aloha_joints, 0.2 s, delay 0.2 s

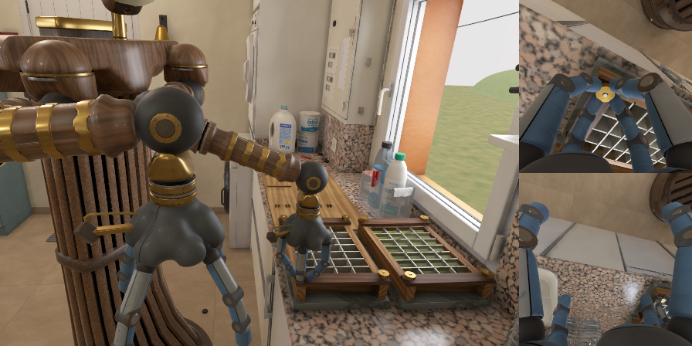R joints 74 96 -82 106 97 -96 -57, 615 -469 323, 0 0 -100, 0 100 0, 195, tips 0 -110 179, 109 0 179, 0 109 179, -109 0 179. L joints -67 94 109 95 -93 -71 -13, 663 -21 111, 0 0 -100, -97 -24 0, 22, tips 0 21 178, 21 0 179, 0 -21 179, -21 1 179. Torso joints 431. Base. Camera 895 -789 697, -41 84 -35, 89 45 4
[-1.170, 1.649, 1.902, 1.654, -1.624, -1.234, -0.225, 0.11, 0.000, 0.021, 0.178, 0.021, 0.000, 0.179, 0.000, -0.021, 0.179, -0.021, 0.001, 0.179, 1.284, 1.668, -1.426, 1.853, 1.702, -1.682, -0.988, 1.00, 0.000, -0.110, 0.179, 0.109, 0.000, 0.179, 0.000, 0.109, 0.179, -0.109, 0.000, 0.179, 0.431, 0.000, 0.000, 0.000]

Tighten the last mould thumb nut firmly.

[-1.166, 1.667, 1.915, 1.657, -1.641, -1.220, -1.009, 0.04, 0.000, 0.011, 0.174, 0.007, 0.001, 0.171, 0.002, -0.006, 0.171, -0.007, -0.002, 0.171, 1.285, 1.669, -1.423, 1.853, 1.704, -1.683, -0.988, 1.00, 0.000, -0.110, 0.179, 0.109, 0.000, 0.179, 0.000, 0.109, 0.179, -0.109, 0.000, 0.179, 0.430, 0.000, 0.000, 0.000]
